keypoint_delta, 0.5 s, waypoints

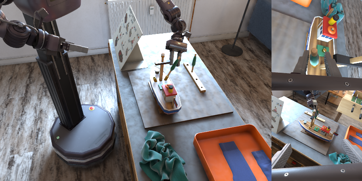R -224 462 716, 74 52 44, 63 -28 -73, 110. L 205 739 976, -12 66 -74, -90 -38 -19, 33. Base. Camera 945, -1 69 72, 100 1 0

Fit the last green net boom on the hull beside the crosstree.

R500500500 L508469558521506495531505510
